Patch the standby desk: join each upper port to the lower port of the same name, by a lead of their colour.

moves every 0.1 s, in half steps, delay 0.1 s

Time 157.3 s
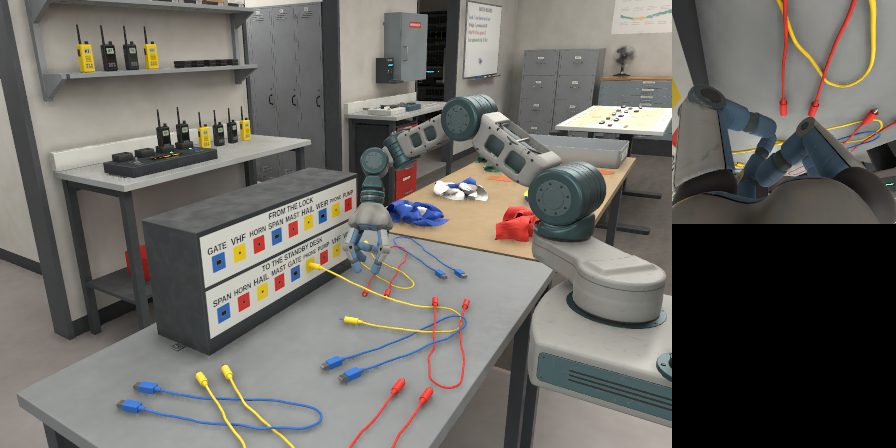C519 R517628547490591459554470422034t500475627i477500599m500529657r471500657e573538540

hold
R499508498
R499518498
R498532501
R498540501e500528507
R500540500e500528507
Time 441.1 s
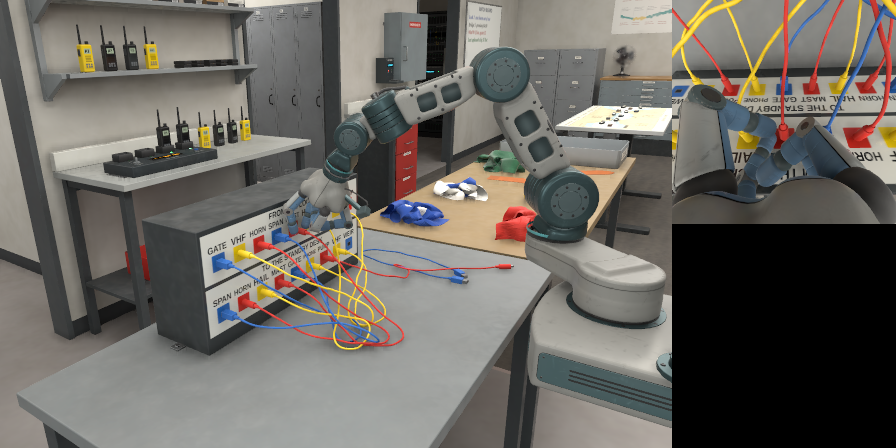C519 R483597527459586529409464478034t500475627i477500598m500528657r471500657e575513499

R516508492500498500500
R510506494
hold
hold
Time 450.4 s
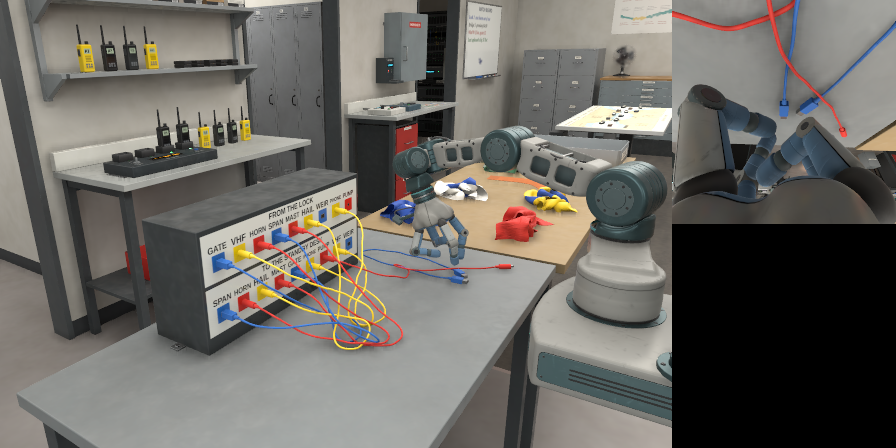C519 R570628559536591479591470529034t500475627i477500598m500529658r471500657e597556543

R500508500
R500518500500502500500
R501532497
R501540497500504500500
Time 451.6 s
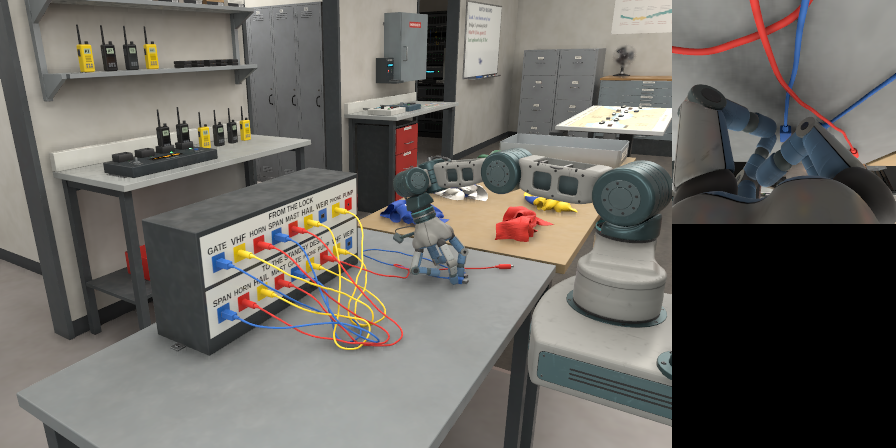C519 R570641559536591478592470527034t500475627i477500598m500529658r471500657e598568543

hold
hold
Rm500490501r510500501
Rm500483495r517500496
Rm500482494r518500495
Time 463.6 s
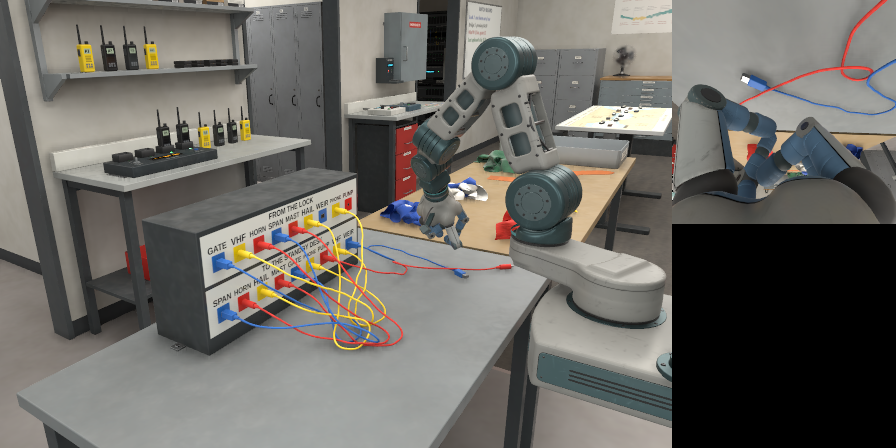C519 R571620572526588541474466590034t500475627i477500598m500529658r472500658e580509509

R559506508501552497500
R561508507502552499500
R562510509502552499500
R562510509501552497500
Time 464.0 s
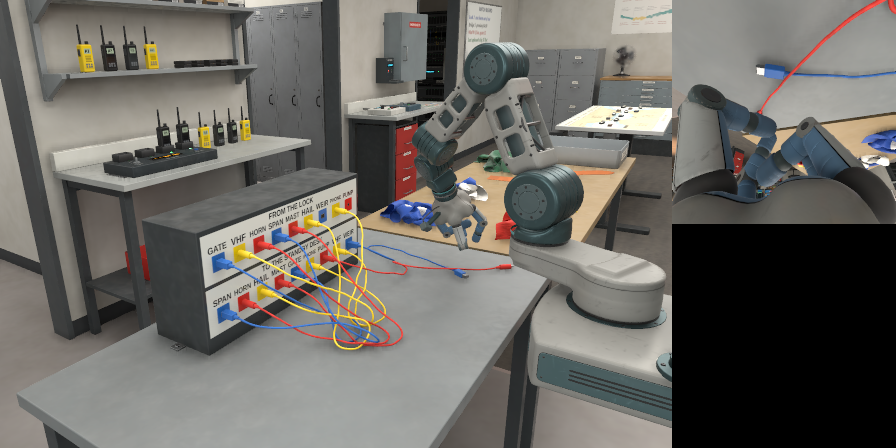C519 R584622573540587528510465593034t500475627i477500598m500529658r472500658e578511515

R562512509501552497500
R562514509501550497500
R559516508501544497500
R549520507499538498500
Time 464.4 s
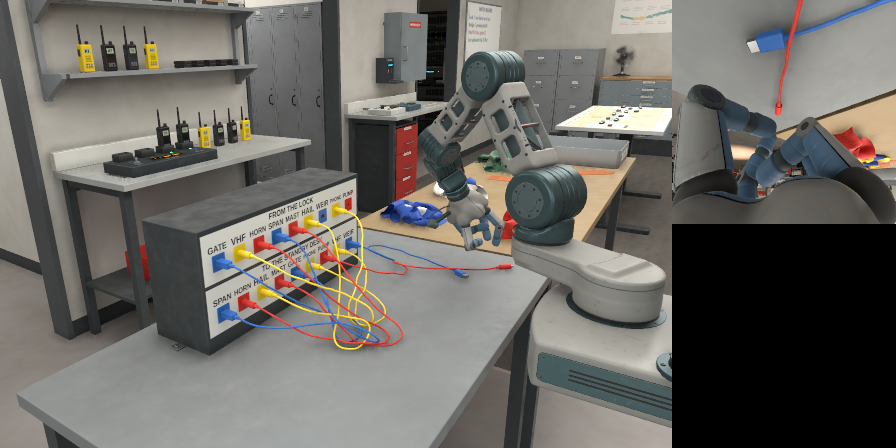C519 R598624575550586511544464582034t500475627i477500598m500529658r472500658e580515525

R534520505500526500500
R518518503502514499500
R505510501
hold
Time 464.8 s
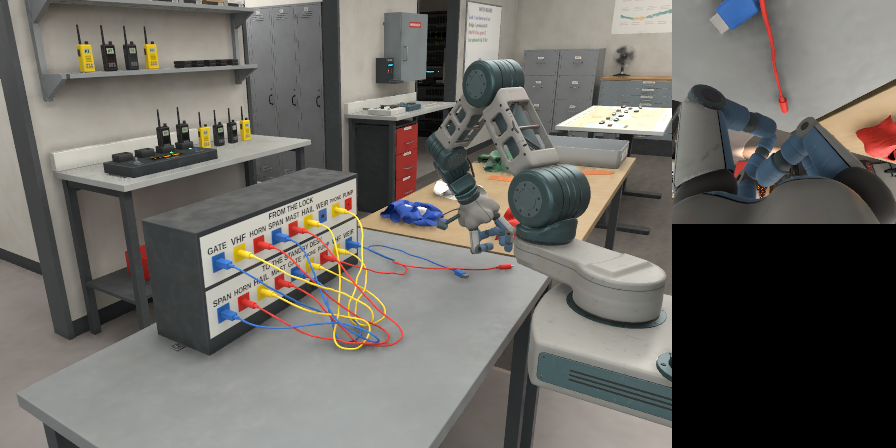C519 R606628576552586500560464571034t500475627i477500598m500529658r472500658e582519532

R500500500500500500500
hold
hold
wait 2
R501508497500496500500
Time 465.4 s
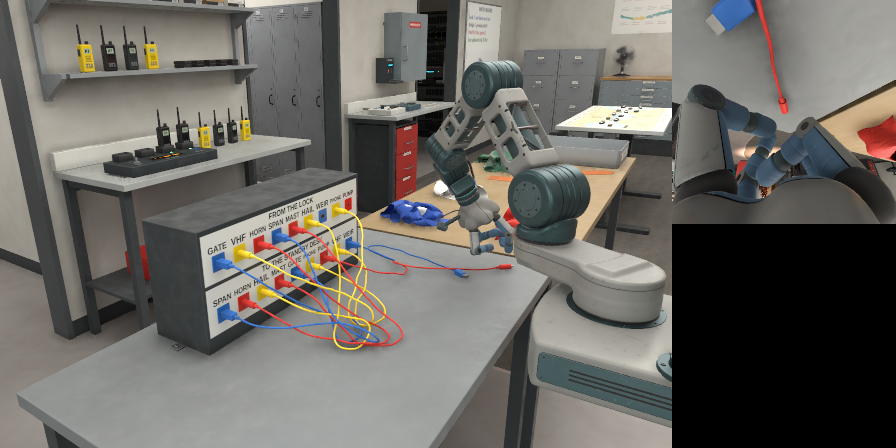C519 R606629576552586500560463571034t500475627i477500598m500529658r472500658e582520532

R501516495500492500500
R500530493498486501500
R500540493501482502500
R501542495501486502500
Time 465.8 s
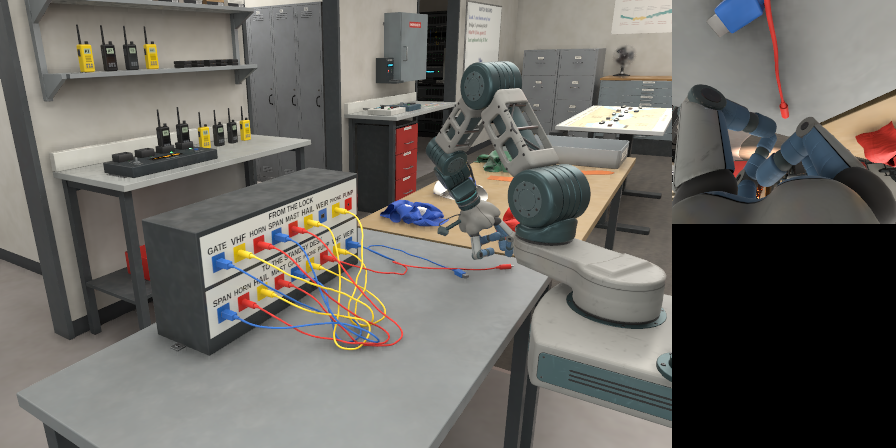C519 R606632575552586503556464574034t500475627i477500598m500529658r472500658e581521533

R500536496500490500500
R501526497500494500500
R499520498
R500512500
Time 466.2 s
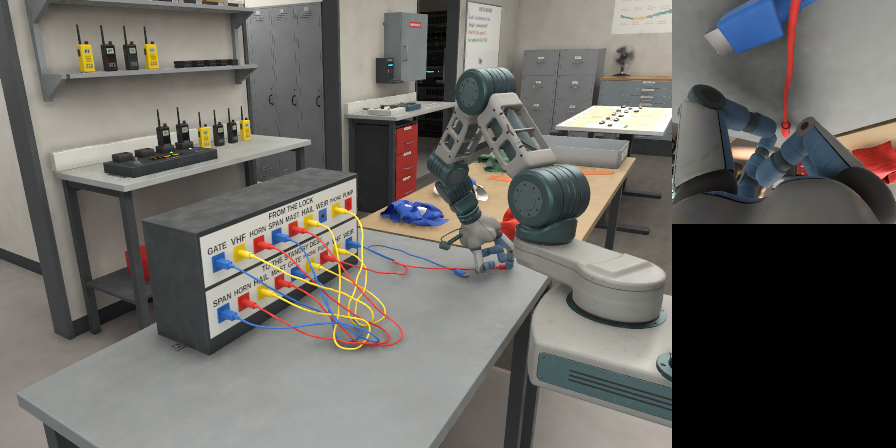C519 R606640574551586507550464579034t500475627i477500598m500529658r472500658e579524535

R500506500
R500502500
hold
hold
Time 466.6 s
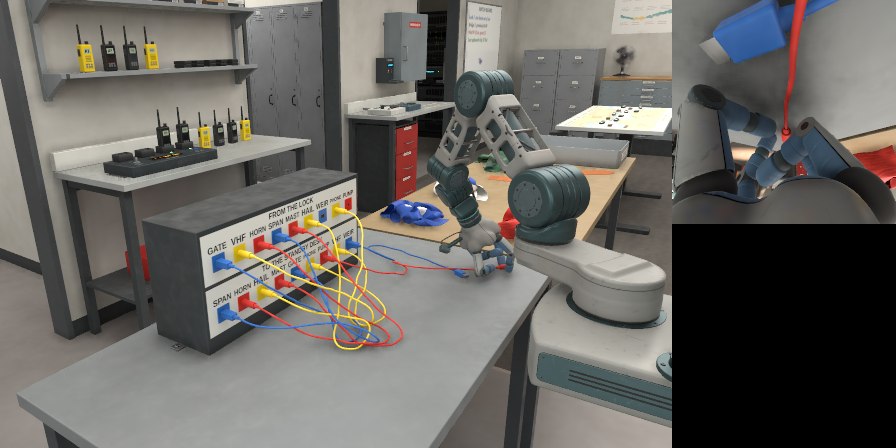C519 R606642574551586507550464579034t500475627i477500598m500529658r472500658e579525536

Rm500490501r510500501
Rm500483495r517500495
Rm500482494r519500494
Rm500478489r520500490
Rm500479488
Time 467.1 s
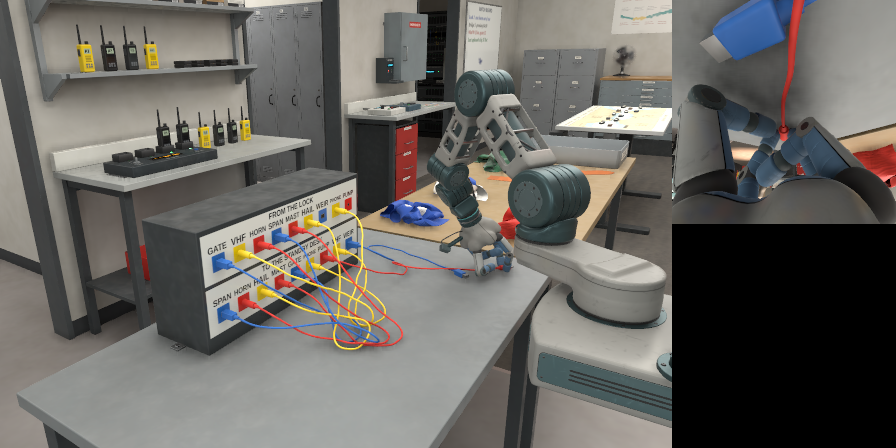C519 R606641574551586507550463579024t500475627i477500598m500519656r480500657e579524536

Rm500479488
Rm500479488
Rm500480488
hold
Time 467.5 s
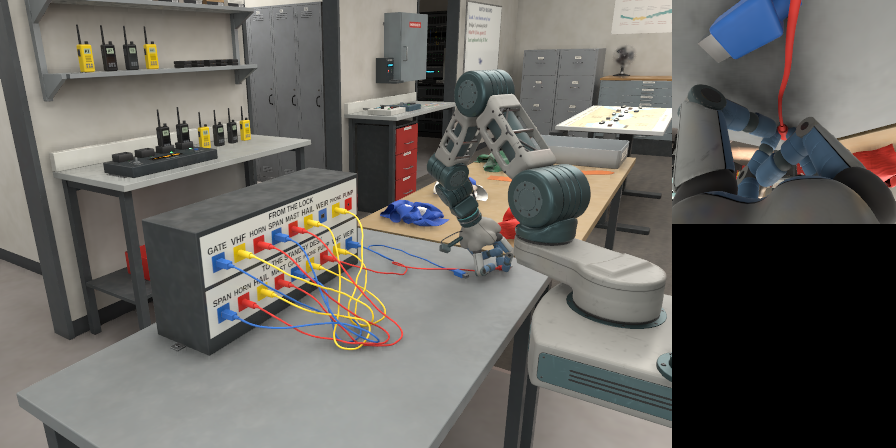C519 R606641574551586507550463578022t500475627i477500598m500517655r481500656e579524536

hold
R500500500m500481489
R500498500
R500492500
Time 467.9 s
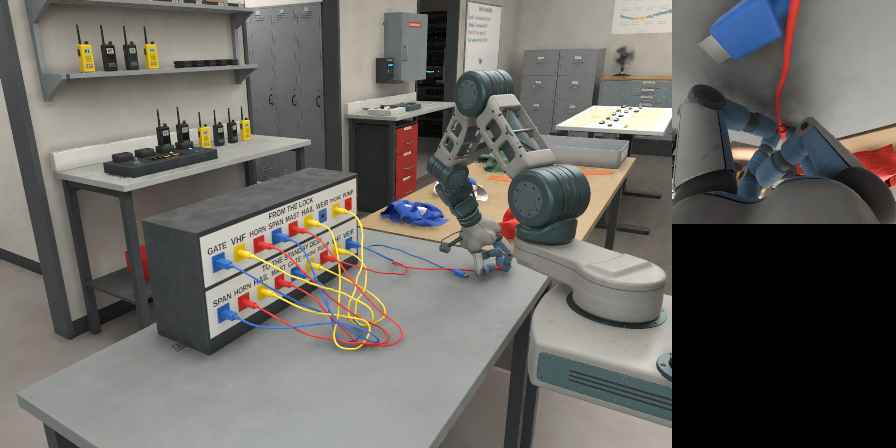C519 R606641574551586507550464579021t500475627i477500598m500516655r481500656e579524536

R500486500
R500488500
R500492500
hold
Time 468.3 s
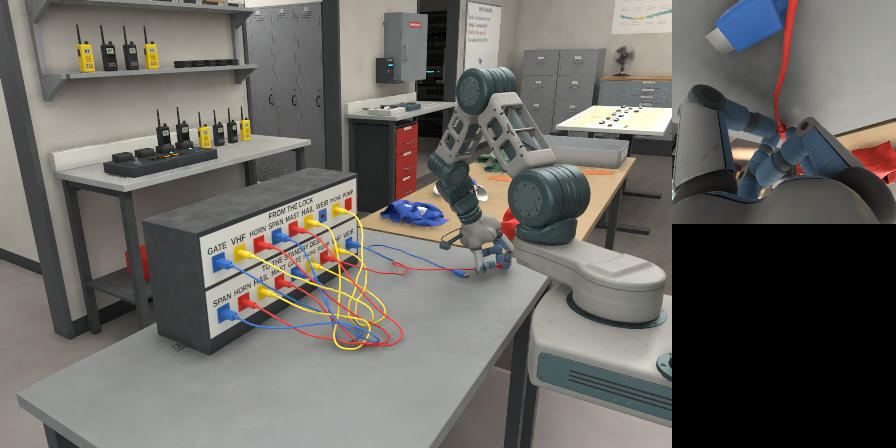C519 R606639574551586507550464579021t500475627i477500598m500516655r480500657e580523535

hold
hold
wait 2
R495486499500496500500
R489470497500490500500
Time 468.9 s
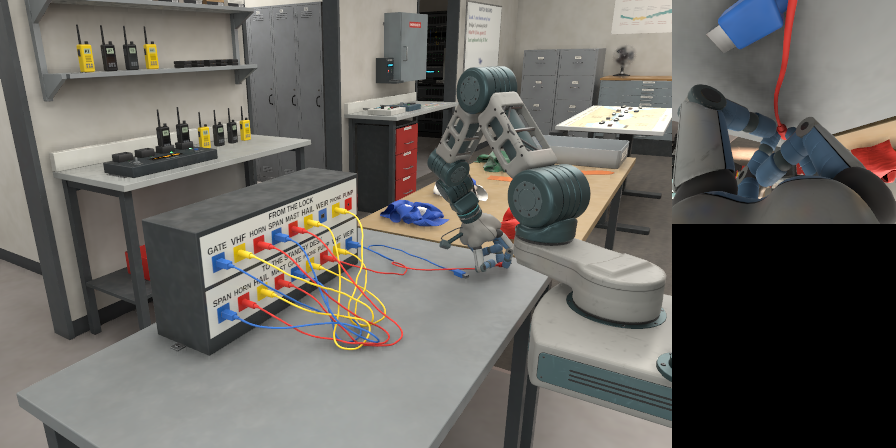C519 R606639574551586507550464579021t500475627i477500598m500516655r480500657e580523535

R471452492500476500500
R456442489500462500500
R446440488500456500500
R446446488499454498500
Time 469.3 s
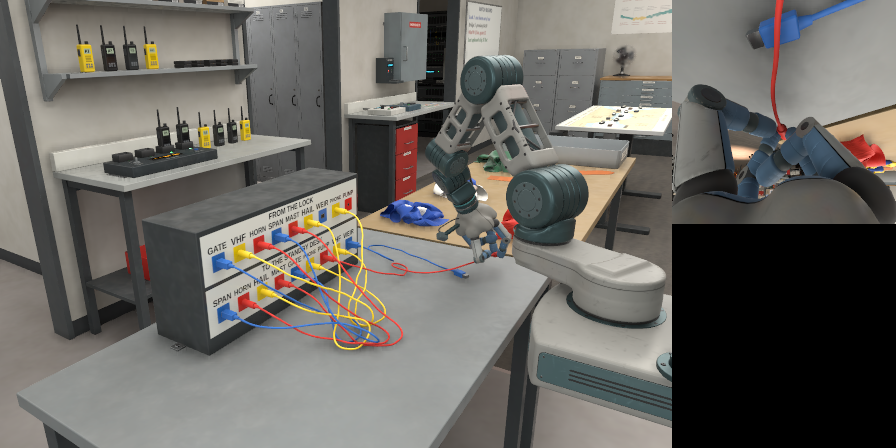C519 R600630573548586516536464586021t500475627i477500598m500515655r480500657e580516525

R446452488499452498500
R446454488500452500500
R446456488500452500500
R446458488500452500500
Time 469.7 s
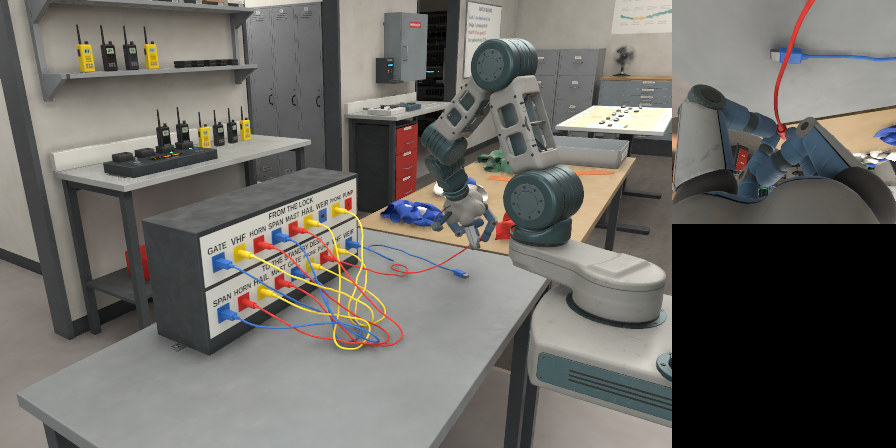C519 R588619571540586532503464593021t500475627i477500598m500515655r480500657e582509511

R445460491500452500500
R447460490500450500500e540486459
R448460492500450500500e546490465
R449460494500452500500
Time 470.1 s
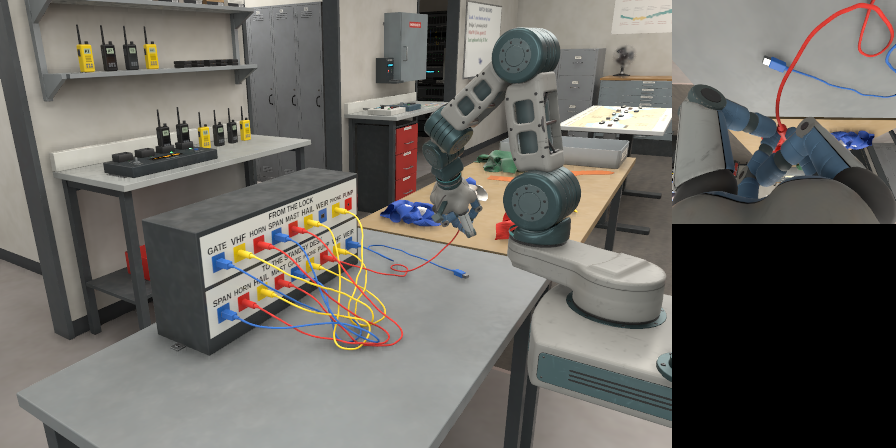C519 R576610569526586545469464588021t500475627i477500598m500515655r480500657e589505500

R447462495500452500500
R446462493500450500500
R449462494498450501500
R449464496498450501500
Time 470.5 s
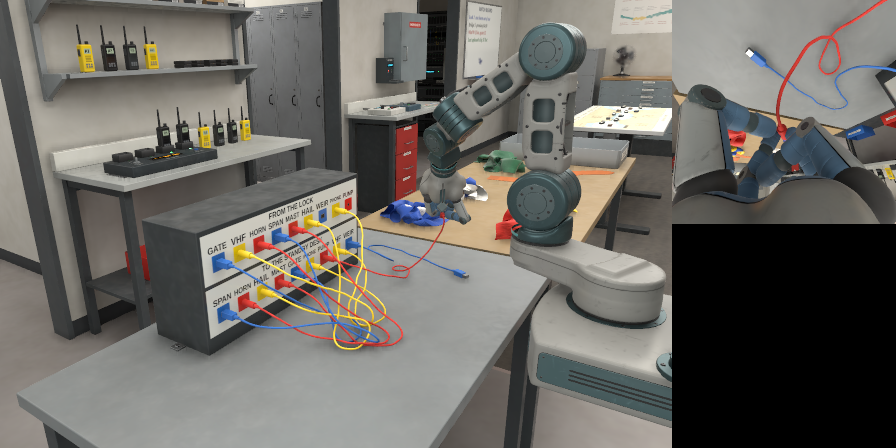C519 R564601568508586551439464570021t500475627i477500598m500515655r480500657e598504493

R447464497500450500500
R446462500501450502500
R446462500501450502500
R447464502500452500500
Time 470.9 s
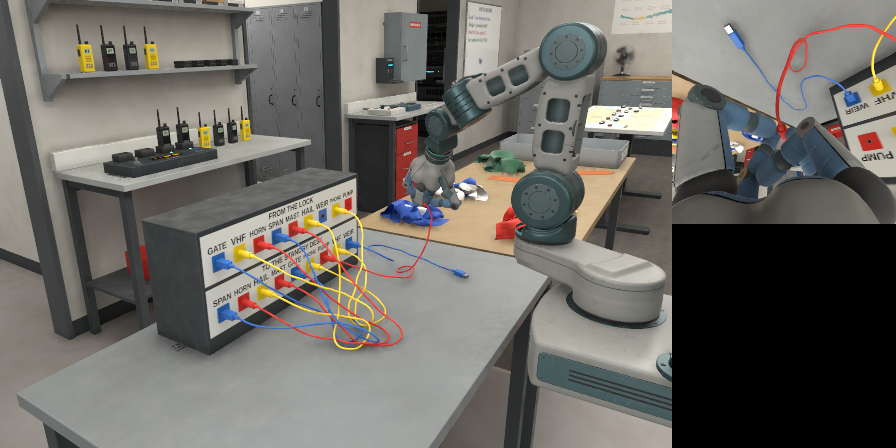C519 R552593567489586550417464543021t500475627i477500598m500515655r480500657e606504491

R443464502500452500500
R441464503498450501500
R442466505498450501500
R441468508501452502500
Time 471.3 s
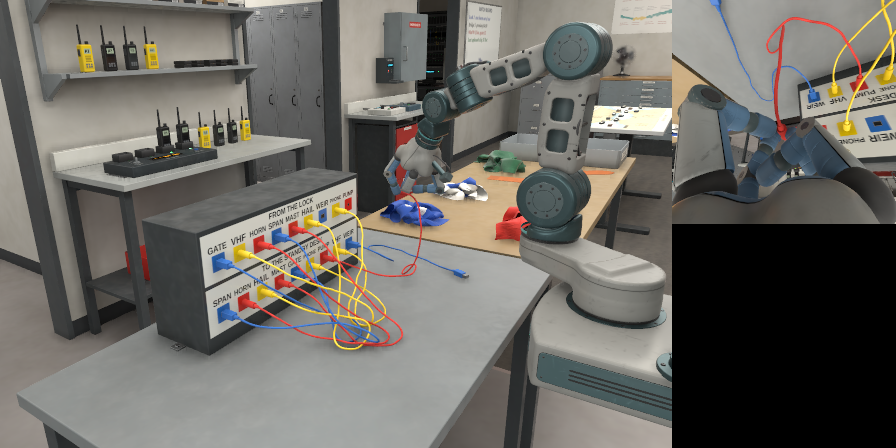C519 R539585567472586543407464510021t500475627i477500598m500515655r480500657e608504494

R441472510501458502500
R448478511498464501500
R461488512498476501500
R474496511501488502500
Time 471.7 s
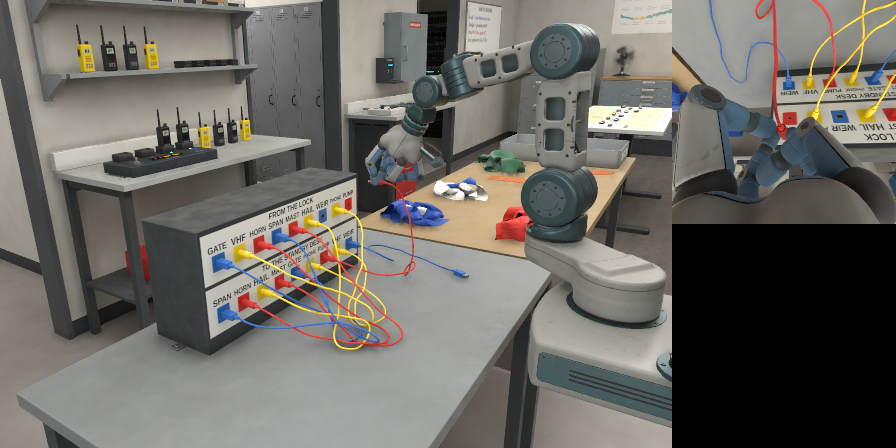C519 R527579568460586531409464481021t500475627i477500598m500515655r480500657e604504501

R487500506
hold
R500500500
hold
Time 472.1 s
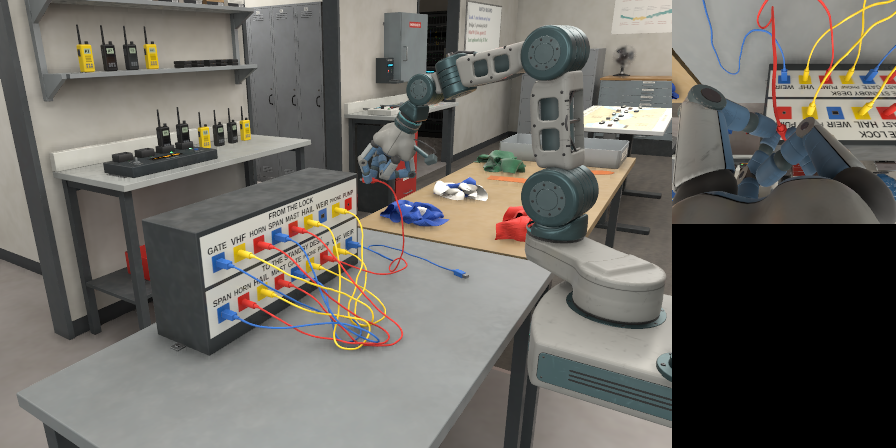C519 R523579570458586529410464476021t500475627i477500598m500515655r480500657e602504503

hold
hold
hold
hold
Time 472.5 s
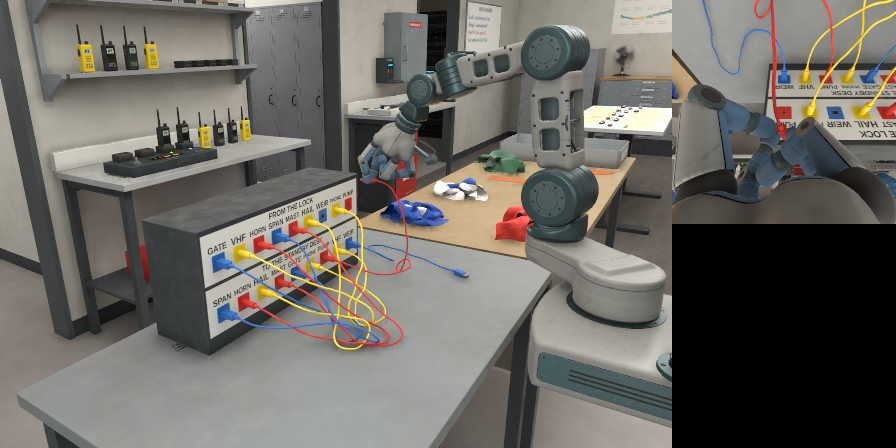C519 R523579570457586529410464476021t500475627i477500598m500515655r480500657e602504503

hold
hold
hold
hold
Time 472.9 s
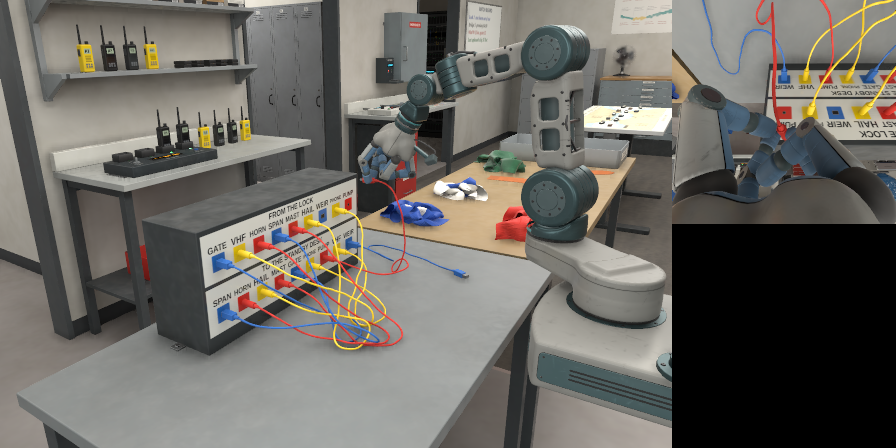C519 R523579570457586529410464476021t500475627i477500598m500515655r480500657e602504503

hold
hold
R498510501500502500500
R496524500500506500500
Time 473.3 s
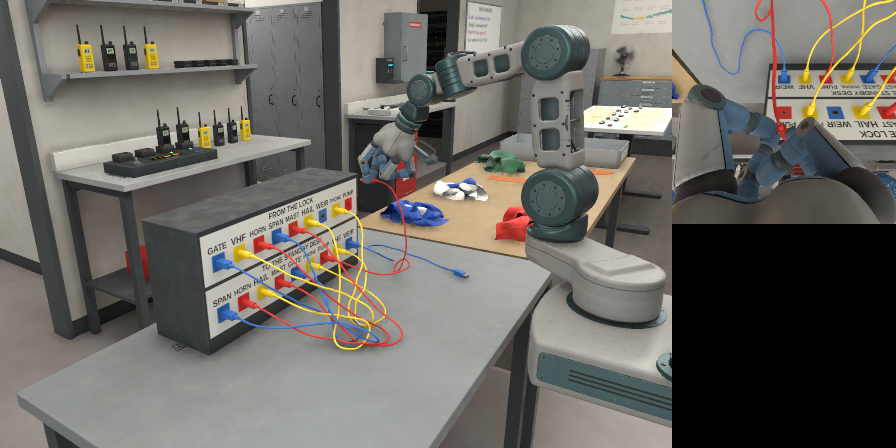C519 R523579570457586529410464476021t500475627i477500598m500515655r480500657e602504503

R491544501499514498500
R488560500499520498500
R487562501499520498500
R487552506500518500500
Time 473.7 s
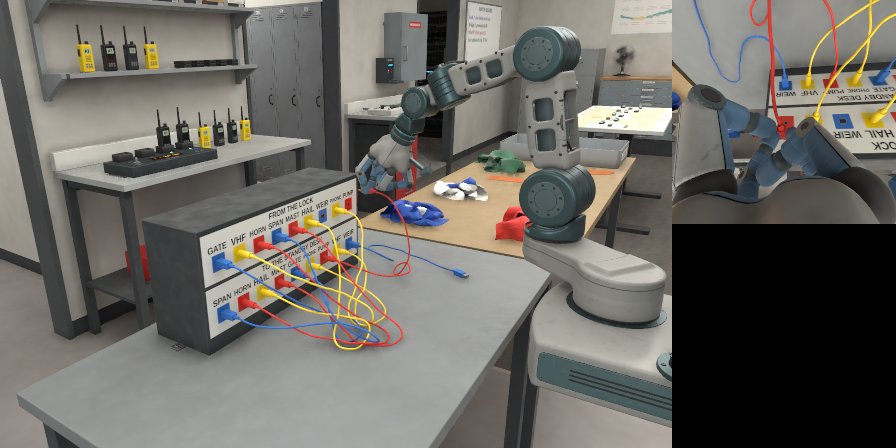C519 R522588570461586532408464485021t500475627i477500598m500515655r480500657e597505504

R485536509500512500500
R481522511500506500500
R478508514
R480502513500502500500
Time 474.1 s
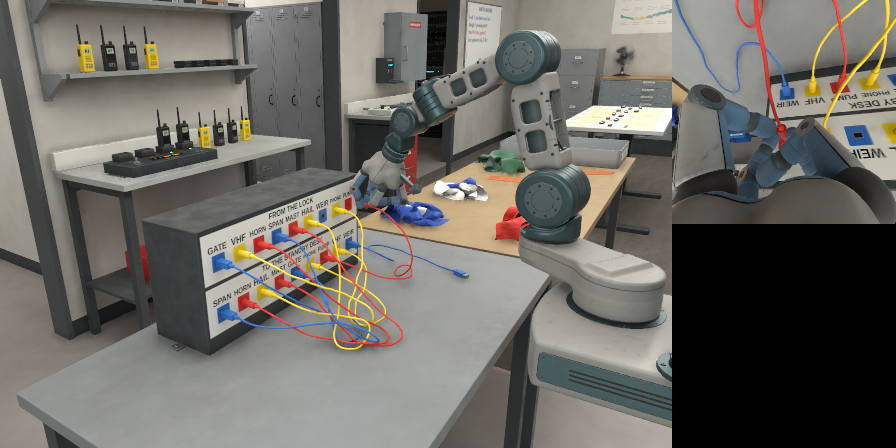C519 R518596572464586536407464493021t500475627i477500598m500515655r480500657e590506507

R485500509
R488500507
R493498504
R497498502
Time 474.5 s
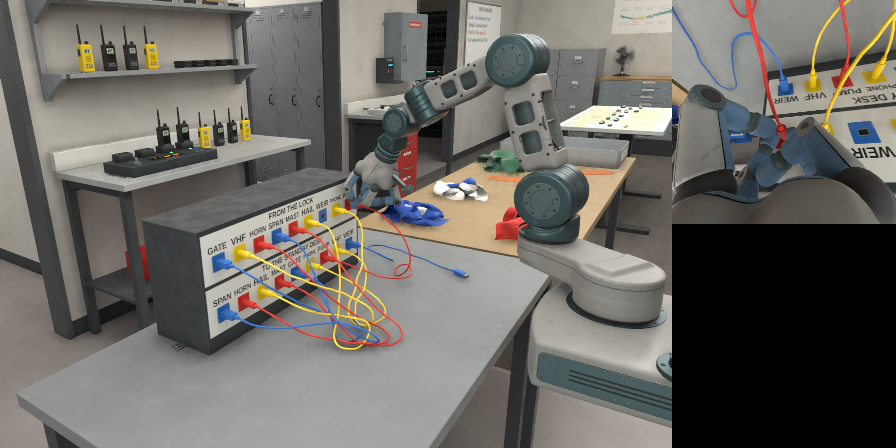C519 R515597574465586536407464494021t500475627i477500598m500515655r480500657e586508509

hold
hold
R497500502
R493500504
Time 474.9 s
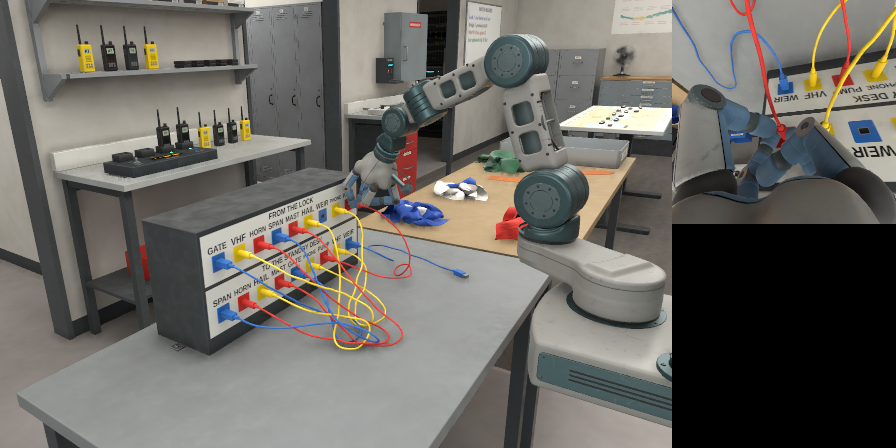C519 R514596575465586536407464494021t500475627i477500598m500515655r480500657e586508509

hold
hold
hold
R499500498
R501500497
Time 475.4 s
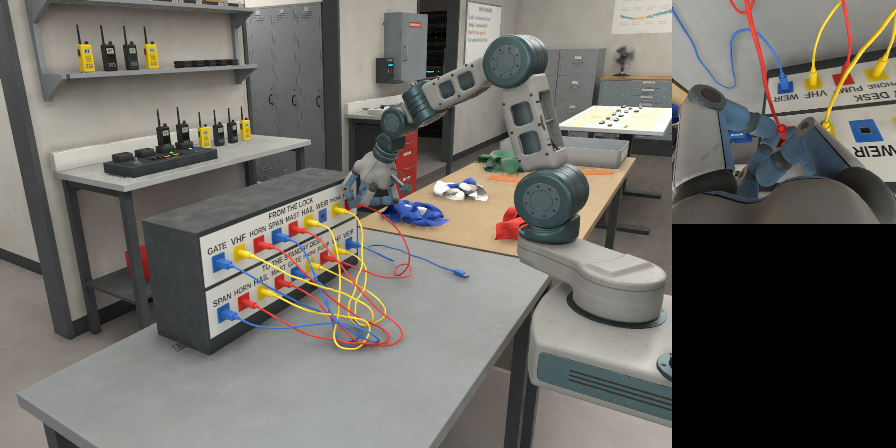C519 R514596575465586536407464494021t500475627i477500598m500515655r480500657e586508510

hold
hold
Rm500510499r489500499
Rr490500498
Rm500510499r490500498
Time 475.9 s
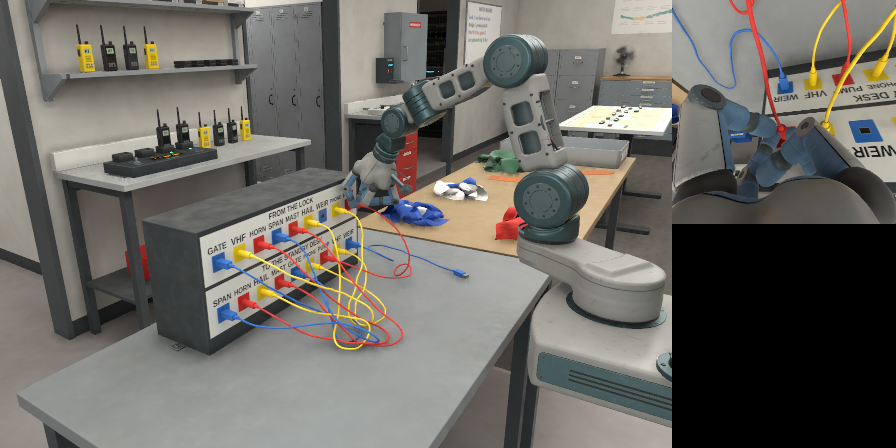C519 R514597575465586536407464494021t500475627i477500598m500516654r479500656e586508509

Rm500511499r492500500
Rm500508502r498500502
Rm500504503r501500502
Rm500500504r503500502
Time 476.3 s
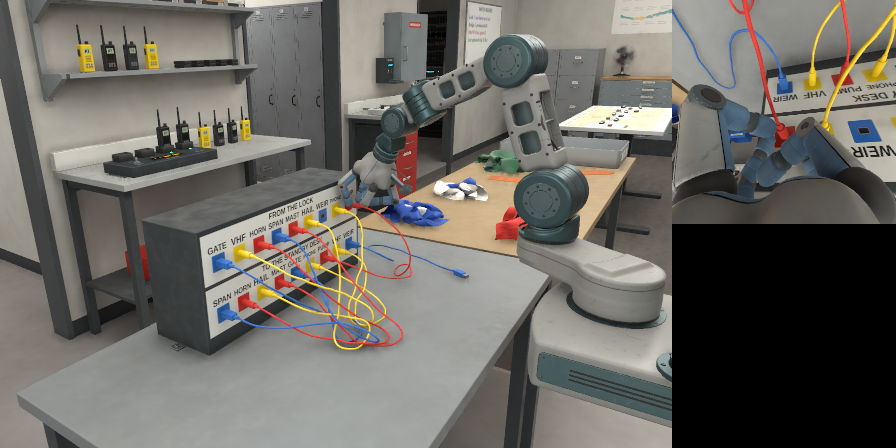C519 R514596575465586536407464494034t500475627i477500598m500528653r468500655e586508509

hold
hold
R504502500500494500500
R511504498500488500500
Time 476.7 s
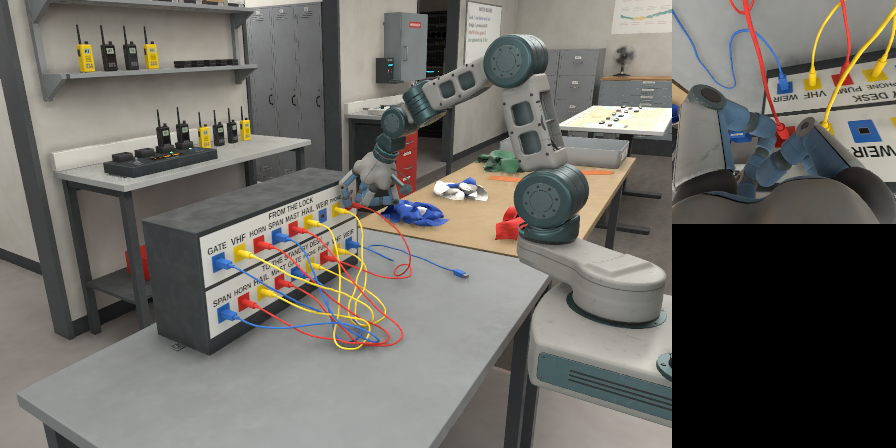C519 R514596575465586536407464494034t500475627i477500598m500529657r471500657e586508509

R518506496500480500500
R521508496500476500500
R517508497500480500500
R511506498500486500500
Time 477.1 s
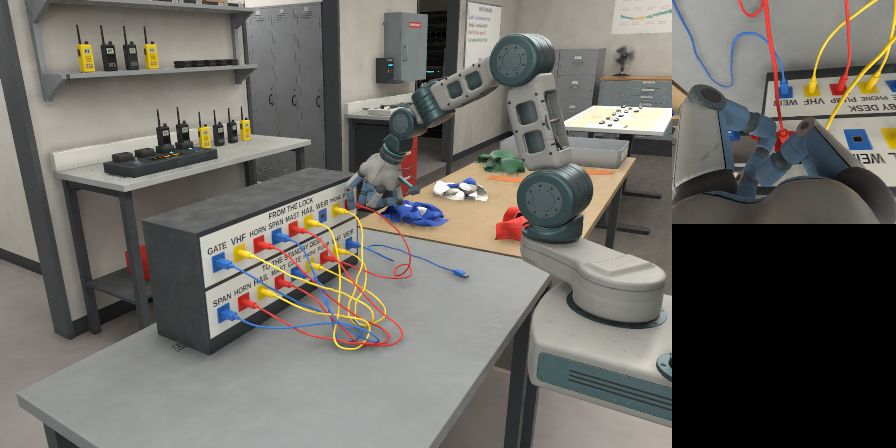C519 R517598574460586531408464482034t500475627i477500598m500528657r471500657e590507511

hold
R502500499
hold
hold
hold
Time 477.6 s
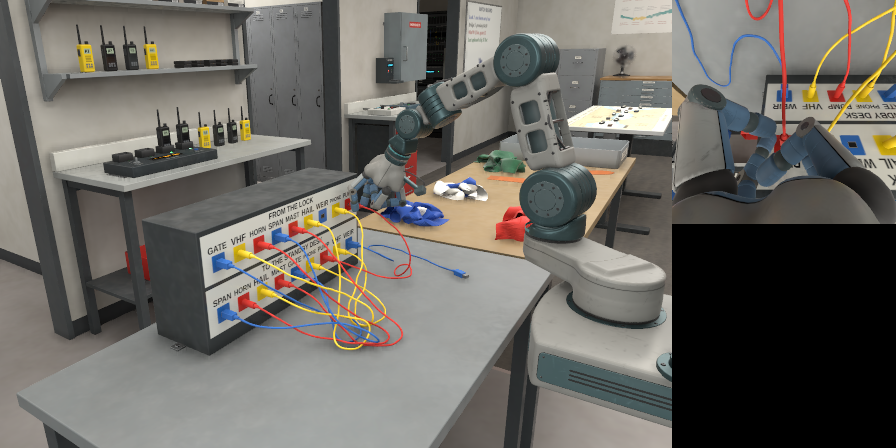C519 R518598573458586529410464476034t500475627i477500598m500528657r471500657e592507512

hold
hold
R500498500
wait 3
Rm500490501r510500501
Rm500483496r517500495
Rm500483494r518500494
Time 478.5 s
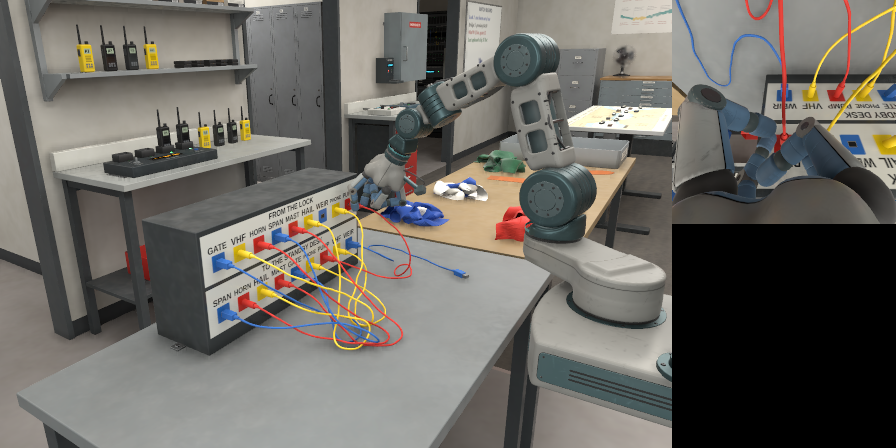C519 R518598573458586529410464476033t500475627i477500598m500527657r473500658e592507512

Rm500480491r519500491
Rm500480489r519500490
Rm500480488r520500489
Rm500480487r520500488
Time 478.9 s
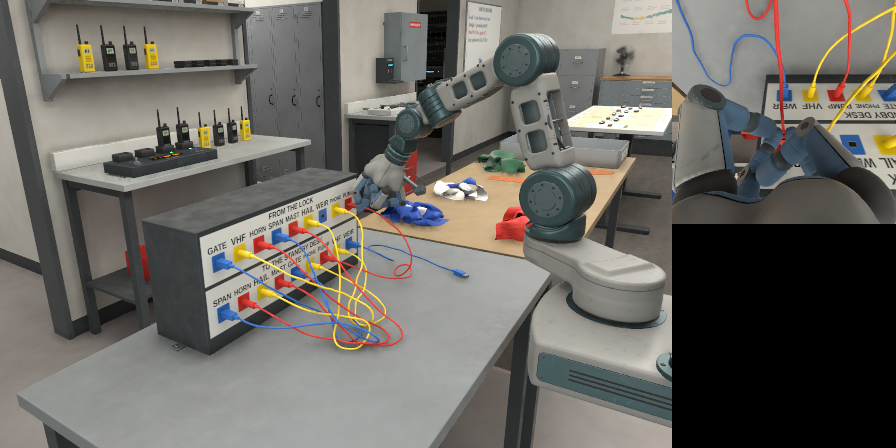C519 R518598573458586529410464476019t500475627i477500598m500514654r486500655e592507512

Rr519500488
hold
hold
hold
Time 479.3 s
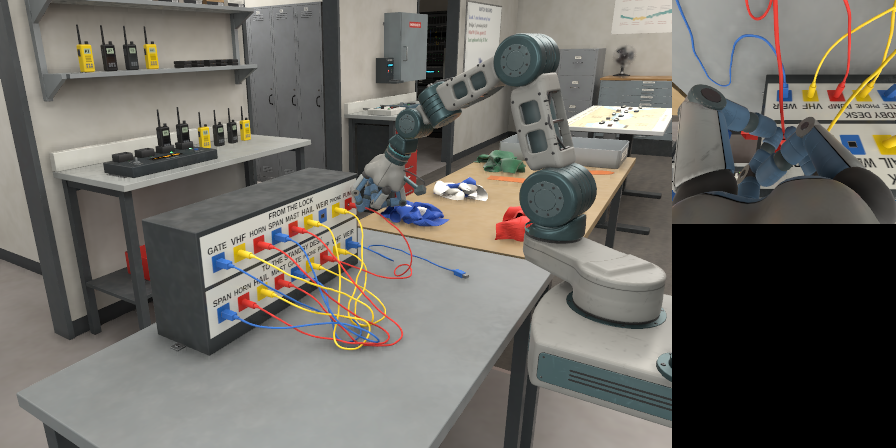C519 R518598573458586529410464476019t500475627i477500598m500513654r486500654e592507511

hold
R496498500
R494496501
R490496504
R490498504
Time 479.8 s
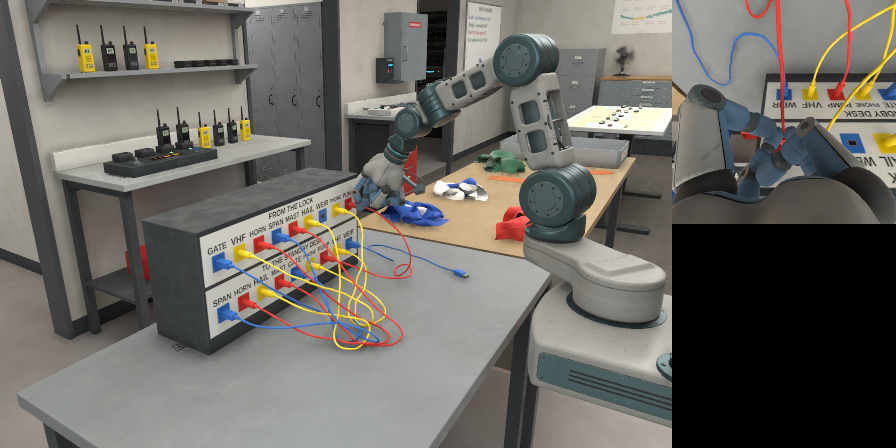C519 R518598574459586529410464476019t500475627i477500598m500513654r486500654e591507512

R489500505
R485500507
R483500506
R484500505
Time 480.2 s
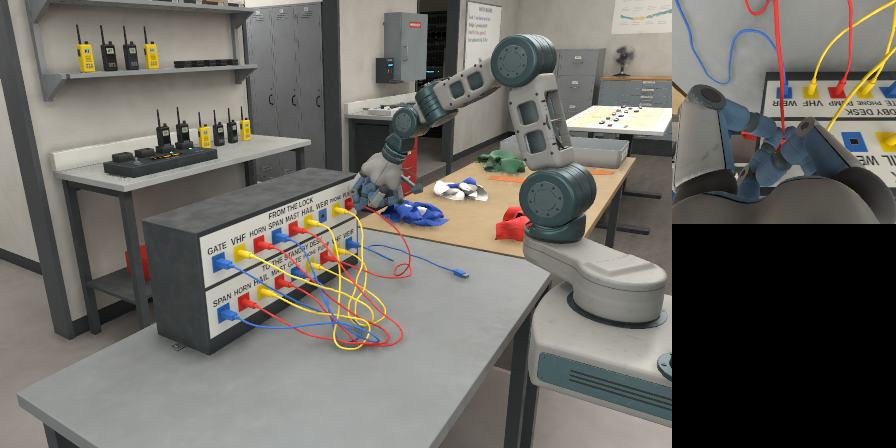C519 R517598574459587529409465477019t500475627i477500598m500513654r486500654e590508512

R481498507
R479498508501498502500
R477498509
hold
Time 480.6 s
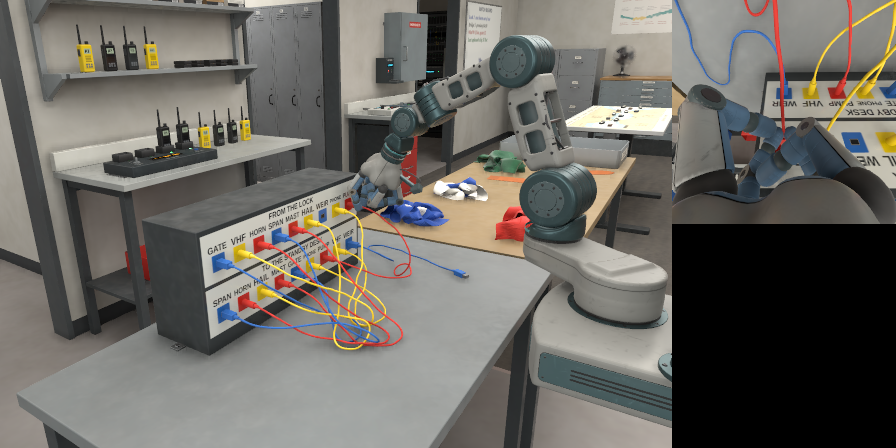C519 R517598574459587528409465477018t500475627i477500598m500513654r487500654e589508513

hold
R483498506
R487498506
R489498505
R492498502
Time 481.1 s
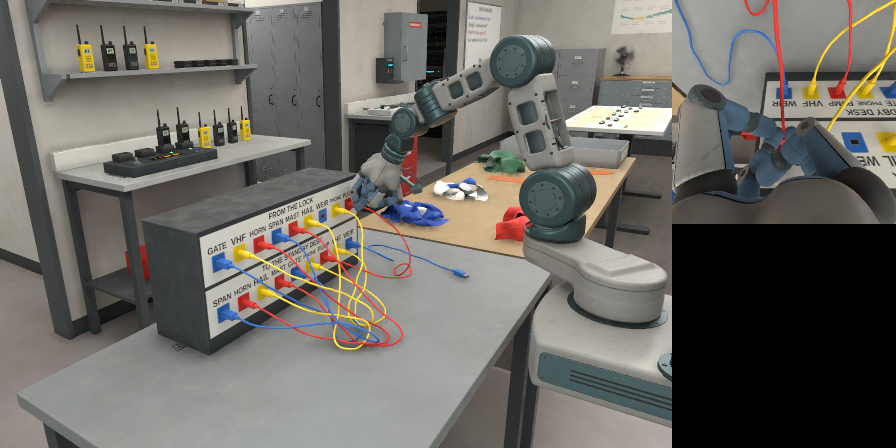C519 R517598574459587528409465477018t500475627i477500598m500513654r487500654e590508513

R496498500
R499498498
R502498496
R504500495
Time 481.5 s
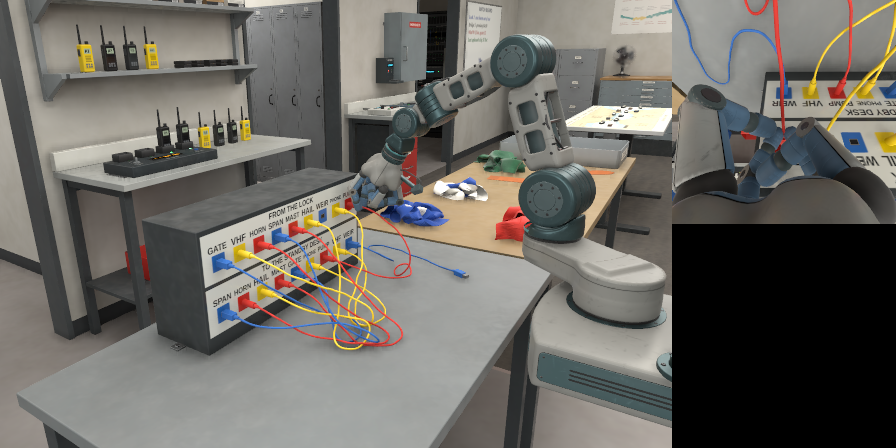C519 R517598574458586529410464476019t500475627i477500598m500513654r486500654e590508512

R505500497
hold
hold
R505500497m500510499r490500499
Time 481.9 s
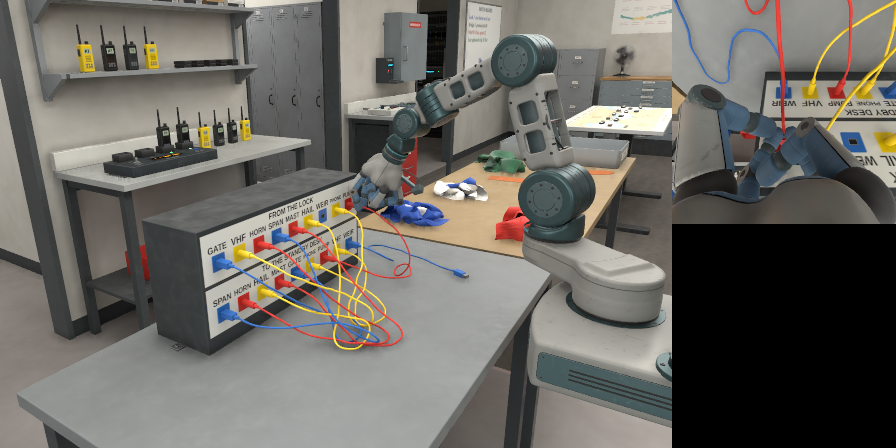C519 R517598574458586529410464476019t500475627i477500598m500513654r486500654e591508512

hold
Rm500510499r490500499
R501498497m500510498r490500498
R499500498m500510502r491500502
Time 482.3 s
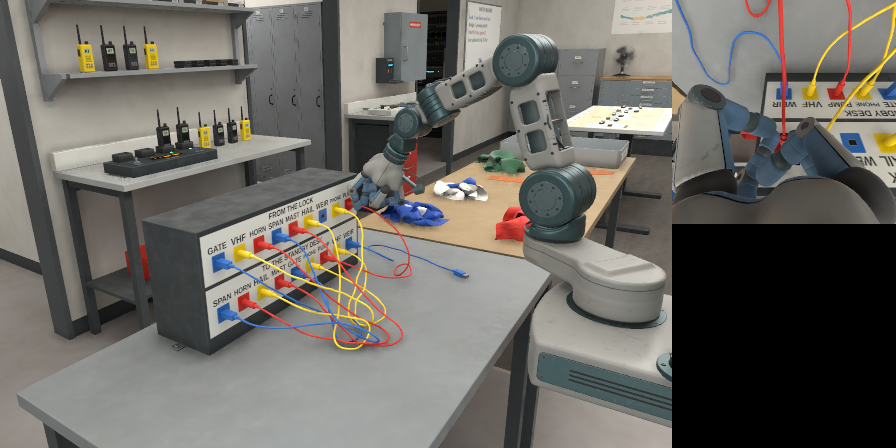C519 R518598574458586529410464476027t500475627i477500598m500521653r478500653e591507512

Rm500506504r495500503
Rm500501504r499500504
Rm500499503r501500503
hold
